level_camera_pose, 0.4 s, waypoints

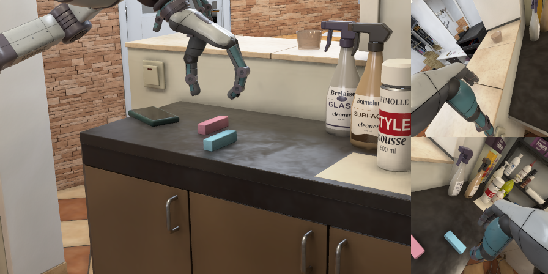R 10 265 1271, 0 100 0, 93 0 -36, 66, tips 21 14 153, 30 102 155, 6 101 155. L -75 188 1800, 0 100 0, -99 0 -13, 119, tips 22 14 152, 30 -130 154, 6 -130 154. Camera 1385, -1 28 96, 100 4 0
R503566568500600500593500464066t500500500i500500500m500500500 L481547700500600500401500487119t500500500i500500500m500500500

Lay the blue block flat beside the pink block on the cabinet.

R505580577500600500581500442063t500501499i500499499m500499500
